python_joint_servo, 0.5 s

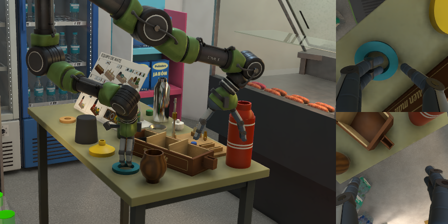R joints -15 51 25 10 -115 16, 629 -58 161, 0 0 -100, 100 0 0, 126, tips 0 -75 146, 12 74 147, -12 74 147. L joints -38 -7 90 -37 -99 -67, 354 89 26, 0 0 -100, 26 97 0, 33, tips 0 26 145, 12 -25 146, -12 -25 147. Torso joints 768. Base. Camera 250 -1534 666, 14 95 -28, 99 -13 5
right.servo_j([-0.258, 0.890, 0.443, 0.181, -2.008, 0.277])
right.gripper.move(0.126)
right.move_thumb(0.000, -0.075, 0.146)
right.move_index(0.012, 0.074, 0.147)
right.move_middle(-0.012, 0.074, 0.147)
left.servo_j([-0.670, -0.128, 1.566, -0.641, -1.724, -1.169])
left.gripper.move(0.033)
left.move_thumb(0.000, 0.026, 0.145)
left.move_index(0.012, -0.025, 0.146)
left.move_middle(-0.012, -0.025, 0.147)
torso.move(0.768)
base.move(0.000, 0.000, 0.000)

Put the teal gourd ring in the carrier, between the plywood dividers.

left.servo_j([-0.670, -0.123, 1.532, -0.638, -1.698, -1.151])
left.gripper.move(0.027)
left.move_thumb(0.000, 0.022, 0.145)
left.move_index(0.012, -0.020, 0.146)
left.move_middle(-0.012, -0.020, 0.147)
